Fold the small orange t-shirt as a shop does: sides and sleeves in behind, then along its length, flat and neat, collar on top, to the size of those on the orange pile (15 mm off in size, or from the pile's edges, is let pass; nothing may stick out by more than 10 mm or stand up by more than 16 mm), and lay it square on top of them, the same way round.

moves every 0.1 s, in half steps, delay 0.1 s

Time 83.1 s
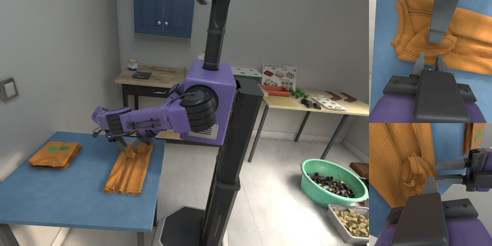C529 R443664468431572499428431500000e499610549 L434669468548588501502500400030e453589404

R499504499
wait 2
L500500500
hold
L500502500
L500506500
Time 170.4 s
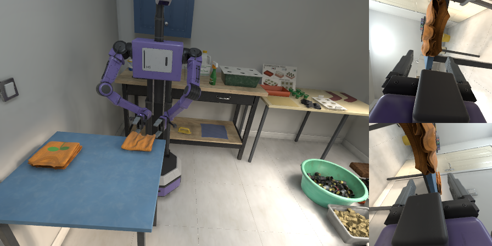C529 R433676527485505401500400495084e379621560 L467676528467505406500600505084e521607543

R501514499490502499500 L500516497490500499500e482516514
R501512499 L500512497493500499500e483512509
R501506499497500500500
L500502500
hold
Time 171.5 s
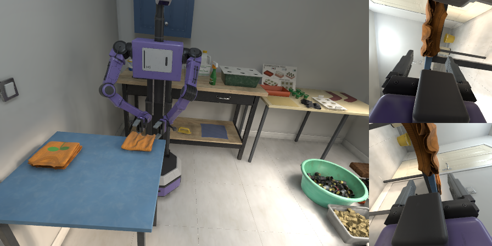C529 R433678525484500401500400500084e383622558 L467678525467500406500600500084e516607544

R501500472499500501500e516488477 L500500473e480484490
R503500470e516486477 L501500472e480482490
R501500469e516486477 L501500469e480482490
R503500467e517484475 L500500470e482484490
R501500469e517482475 L501498469
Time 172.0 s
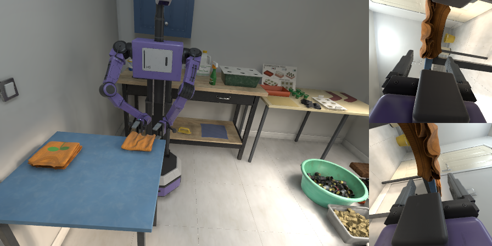C529 R433678518484499401501400500084e386619553 L467678519467500406500600500084e512604542

R501500469e519482476 L500498470
R501500472e517482478 L500500470
R503500473 L500500473
R500500476 L500500476
R502500480 L500500482
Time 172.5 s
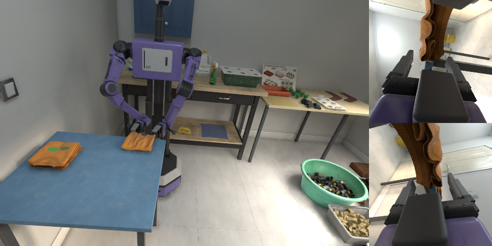C529 R434678512484499401501400500084e390615549 L466678513467500406500600500084e509601541

R501498484 L501500484
R501498490
hold
hold
hold
R500498500500500500497 L500498500500500500497
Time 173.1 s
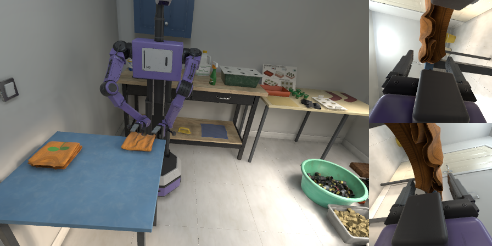C529 R434678510484500401501400500084e390614547 L466678511467500406500600500084e509600541

R500496500 L500496500
R500494500 L500494500500500500497
R499492501501500499497 L500492500
R499492501 L500490500500500500497
R500490500501500499497 L500490500
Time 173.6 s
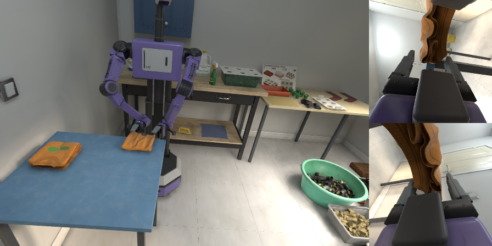C529 R433677510484500401500400500078e389613547 L466677511467500406500600500076e509599540

R500492500 L500490500500500500497
R501492501500500500497 L500492500
R501494501 L500494500499500501497
R500494500500502500497 L500496500
L500498503500500500497
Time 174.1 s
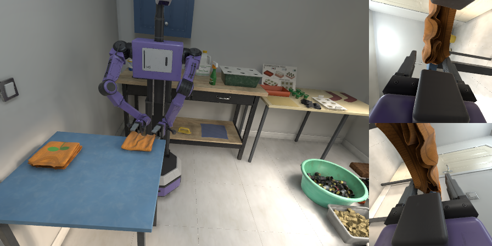C529 R434675510484501401500400499069e388613546 L466675511467500406500600500070e510598539

R500498500500500500497 L500498500
L500498500500500500497
R500500500500500500497
L499500501500500500497
R500500500500500500497
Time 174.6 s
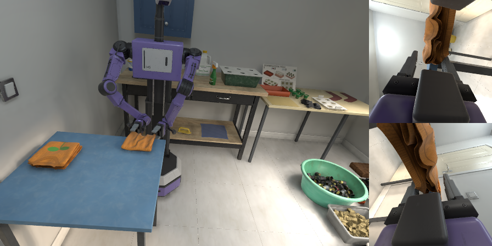C529 R434675510484501401500400499063e388613546 L466675511467500406500600500061e510598539

L500500500500500500497
R500500500500500500497
L500500500500500500497
R500500500500500500497
L500500500500500500497
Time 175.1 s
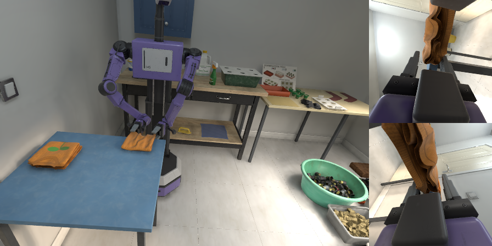C529 R434675510484501401500400499054e388613546 L466675511467500405500600500055e510598539

R500500500500500500497
L500500500500500500497
R500500500500500500497
L500500500500500500497
R499500501500500500497
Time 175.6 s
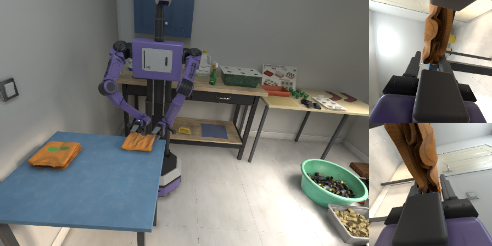C529 R434675510484501401500400499048e388613546 L466675511467500405500600500046e510598539

L500500500500500500497
R500500500500500500497
L500500500500500500497
R500500500500500500497
L501500501500500500497
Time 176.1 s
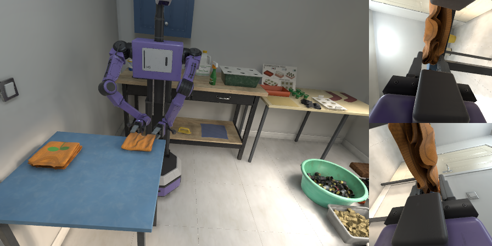C529 R434675510484501401500400499039e388613546 L466675511467500405500600500040e510598539

R500500500500500500497
L500500500500500500497
R501500501500500500497
L500498500500500500497
R500500500500500500497
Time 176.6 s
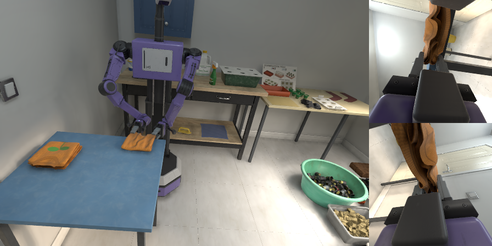C529 R434675510484501401500400499033e388613546 L466675511467500406500600500031e510598539

L500500500500500500497
R500498500499500499497 L500500500
L500500500500500500497
R500500500500500500497
L500500500500500500497
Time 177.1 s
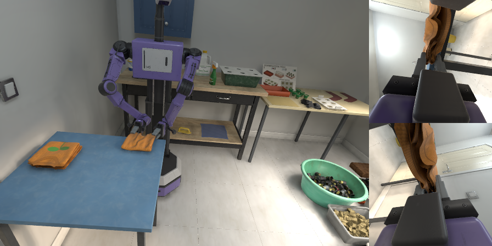C529 R434675510484500401499400500024e388613547 L467675511467500405500600500025e510598539

R500500500500500500497
L500500500500500500497
R500500500500500500497
L500500500500500500497
R500500500500500500497
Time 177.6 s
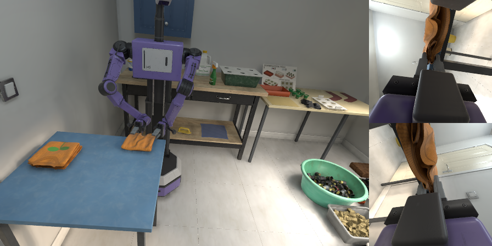C529 R434675510484500401499400500018e388613546 L466675511467500405500600500017e510598539

L500500500500500500497
R500500500500500500497
L499500501500500500497
R500500500500500500497
L500500500500500500497
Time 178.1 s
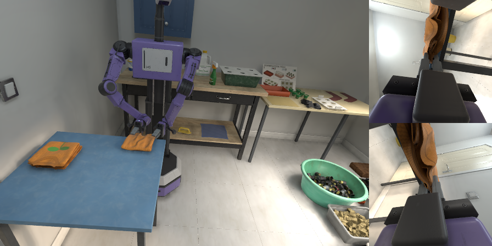C529 R434675510484500401499400500011e388613546 L466675511467500405500600500011e510598539

R500500500500500500497
hold
hold
hold
R500500500500500500497 L500500500500500500497
hold
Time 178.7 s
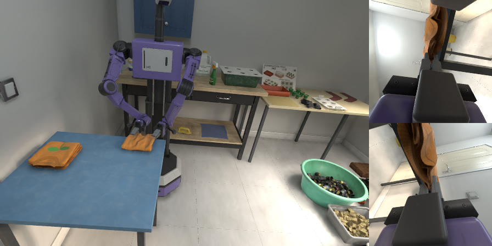C529 R434675510484500401499400500009e388613547 L466675511467500405500600500008e510598539

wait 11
R500496500501500501500 L500498500503500500500
R500494500504500501500 L500494500504500501500
R500490500507500501500 L500490500507500501500
R500488500508500500500 L500488500510500501500
R500486500510500501500 L500486500510500501500
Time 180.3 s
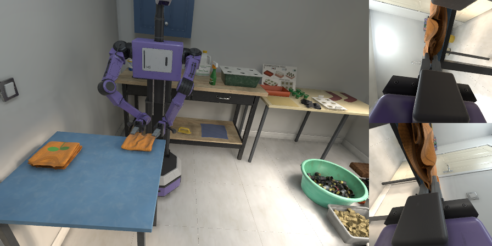C529 R434673510484504401500400496009e387611545 L467673511467504406500600504008e510595538

R500484500510500501500 L500486500510500501500
R500484500513500501500 L500484500511500499500
R499482499513500501500 L501482499513500501500
R500480497513500501500 L500480497516500501500
R501480499516500501500 L500480497516500501500
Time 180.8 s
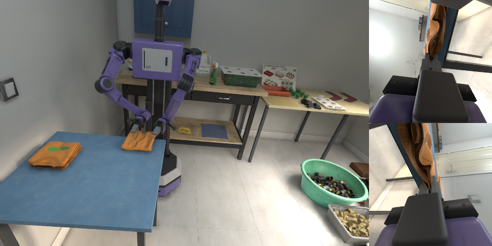C529 R433670510484512402500401488009e385607542 L467670511467511406500599512008e510590535

R501478499516500501500 L499478499517500502500
R500476497518500500500 L500476497517500502500
R500474497520500502500 L500474497520500502500
R500472497520500502500 L501472496521500500500
R500470497523500502500 L501470496523500502500
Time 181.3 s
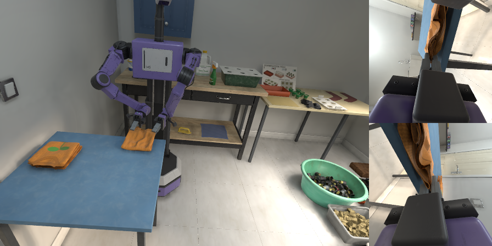C529 R434665509484525404501403475009e382599538 L466665510467524409499597526008e509578532

R498470493524502500500 L501468493524500500500
R499466489526500502500 L501468490526500502500
R501466487526500502500 L501466487527500500500
R501464484528500501500 L501464484528498501500
R500462482530500503500 L502462483531498501500
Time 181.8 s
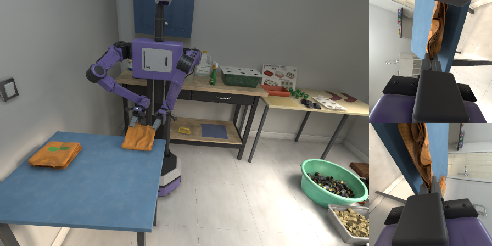C529 R433657507484544412501411455009e378584532 L467657508467543416499589545008e507556531

R499462480531500501500 L502462480531500501500
R500460479531500501500e471432496 L500460479531500501500
R502462477531500501500 L502460477531500501500
R500460476531500501500 L502460477533500503500
R500462476531500501500 L502462477533500503500
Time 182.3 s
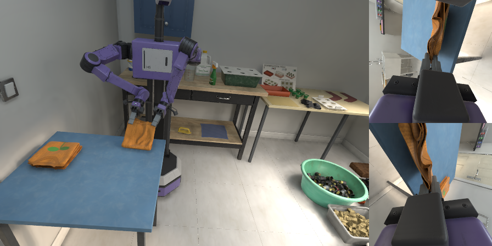C529 R433649502484564425501424435009e373569531 L467649503467561428499576565008e510535536

R500462476531500501500 L502464477533500503500e533432530
R502462474531500501500 L502464474531500501500e542444525
R500462473531500501500 L500464473531500501500e546454523
R500464470533502503500 L499464472531500501500e538460524
R500466470531502501500 L499466472533500503500e524464524
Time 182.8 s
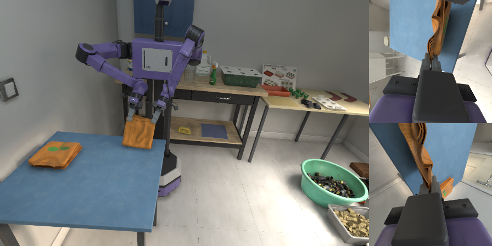C529 R433641496483580442502441419009e368559533 L467641497467576444498559581008e518523541

R500466467531500501500 L498466469533500503500e505466524
R498466469530500500500 L498468469531500501500e486468525
R497468468528500501500 L497468470530500500500
R497470470528500501500 L496468472528500501500
R497470470526500502500 L496468472527500503500e442482523
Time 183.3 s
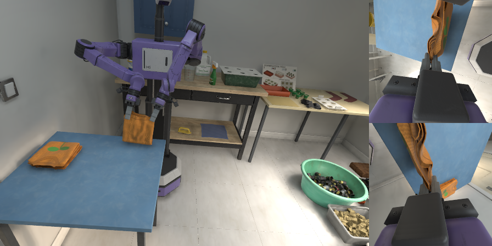C529 R433633489483591461501461408009e367554534 L466634490467587463498539592008e514516547

R499470475524500500500 L496470475524500503500e442488520
R497472476521500500500 L495470476523500502500e444494517
R496472478520500502500 L495472479521500500500
R493474481517500502500 L495474479518500500500
R492476482516500501500 L495476482517500502500
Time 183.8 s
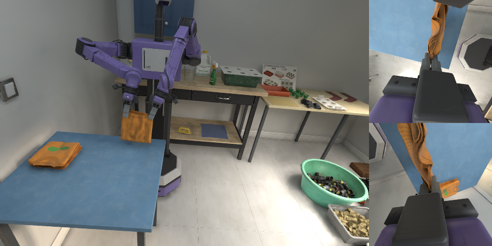C529 R432628484483595476502476403009e369552533 L465628485466591477498524597008e505515550

R492478482516500501500e504500498 L493478483516500501500
R493478483516500501500e508502497 L492480485516500501500e488510495
R492480485513500501500 L492480485513500501500e495510493
R494482486511500499500 L492482488511500499500e502510491
R492484488510500501500 L494484489510500501500e500508494
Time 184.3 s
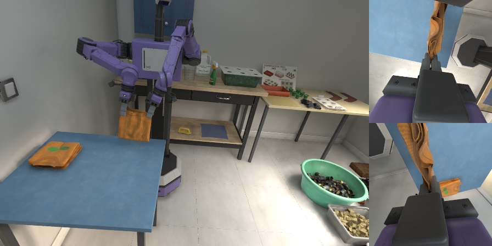C529 R430623480483598487502487401009e371552532 L464623481466593488498512599008e501517549

R492484490508500500500 L492486490510500501500e497508494
R494486492507500501500 L494488492
R495488493506500500500 L494488492506500500500
L497492494
R499496499
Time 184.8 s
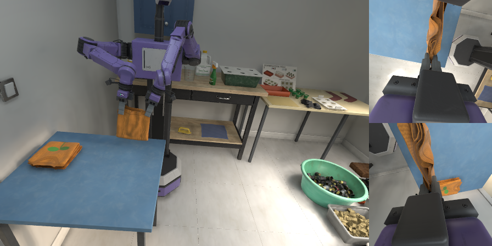C529 R429620479483598493502493400009e372551532 L462620479466594493498507600008e500519548

hold
hold
R500500500
hold
hold
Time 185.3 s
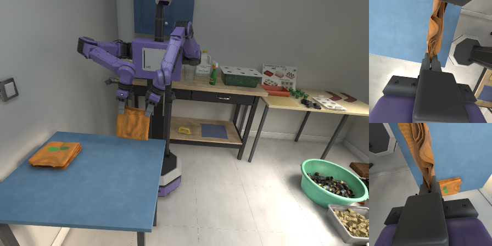C529 R429620478483598493502493400009e372551532 L462620479466594493498507600008e500519548

hold
hold
hold
R500500506501498501500 L500500508501498501500
R502500513501496501500 L502500518501496501500e510488507
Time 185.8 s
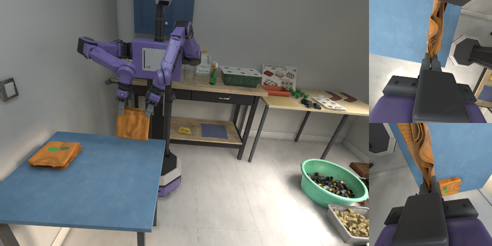C529 R429620479483598493502493400009e372551532 L462620480466594493498507600008e500518548

R502498521500494500500 L503498527500494500500e511482512
R503498527500492500500 L503498532500492500500
R503498530500490500500 L502498540500490500500
R503498532500490500500 L502498545500490500500
R505498534500490500500 L502498548501488499500
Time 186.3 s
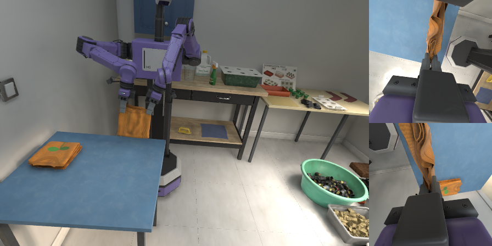C529 R429620484483598492508493401009e369550533 L463620487466594491492507599008e501513553

R505498537500488500500 L504498552503488500500
R505498539501486501500 L503498556501488501500e503470532
R505498542501486501500 L503498559500486500500e507470534
R508498545501486501500 L503498562500486500500e505470537
R508498548500486500500 L503498562500484500500e503470538
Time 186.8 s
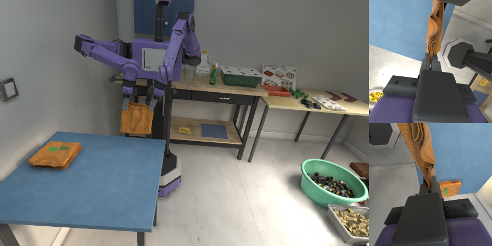C529 R431619493484598490518493402009e367548535 L464620499468594487482507598008e502507560

R508498548500484500500e482502508 L505498563500486500500
R508498548501484499500 L503498565500484500500
R508500548501484499500 L503498565501484499500
R508498548500484500500 L503498565503484500500e506476538
R508498548500484500500 L503498565501486501500e512478535
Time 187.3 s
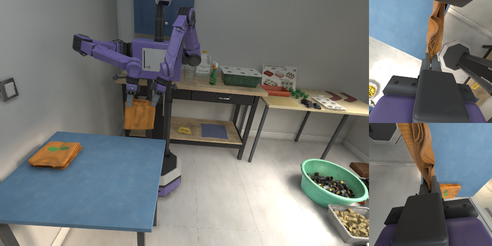C529 R433619503486598488529493405009e363548537 L465619513470594484470507595008e502501569

R508498548501484501500 L502498564501486501500e514478535
R509498546501486501500 L503498562500486500500
R508498545501486501500 L502500561500486500500
R508498542500486500500 L501498558500486500500
R506498541500486500500e496502502 L500498554500486500500
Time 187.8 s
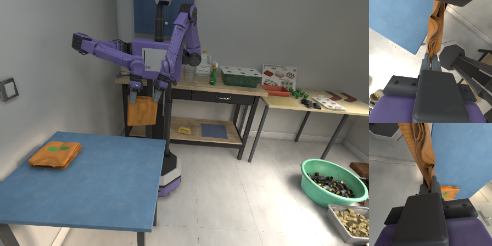C529 R435619513486598487540493409009e362547538 L466619527471594480460507591008e505497577

R509498538500488500500 L501498550500488500500
R507500536500488500500 L501500547500488500500
R507500531500490500500 L502500542501490501500e515492519
R506500529501490501500 L501500538503490500500e523494510
R505498524501492501500 L500500533501492499500e527494503
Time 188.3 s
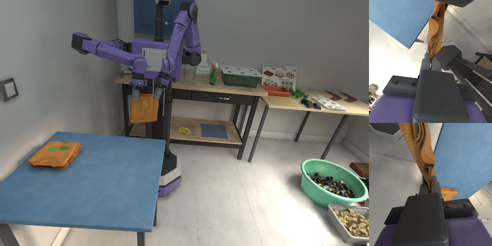C529 R437619521488598485548493412009e362547538 L466619537473594478452507588008e507494583

R504498520500494500500 L501500525500494500500e520496502
R502500513501496499500 L499498516e513496501
Le507498501
L499500501500498500500
hold
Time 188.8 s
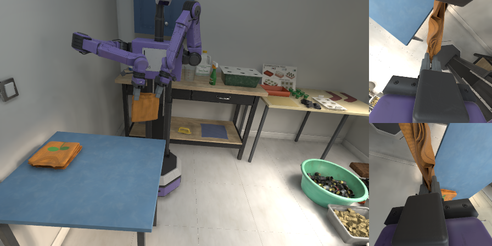C529 R437619523488598485550493414009e362547538 L466618540473594477450507586008e509494583

L500500500
hold
hold
hold
Re509468505
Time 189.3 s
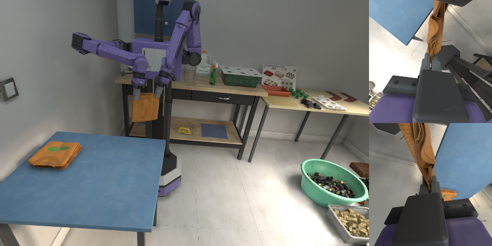C529 R437619523488598486550493414009e362547538 L466618540474594477450507586008e509494583

Re523428513
Re534398522
R501498501e545388530
Re557386538
Re567388545
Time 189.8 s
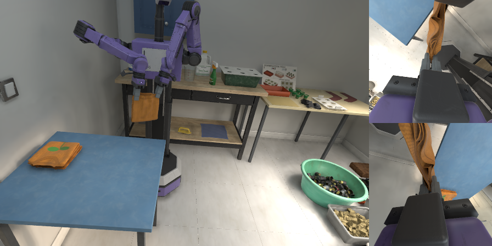C529 R438619524488598486550493414009e370527542 L466619540474594477450507586008e509494583

Re576394553
Re584402560
Re590412565
R500498500e595424567
Re597438569
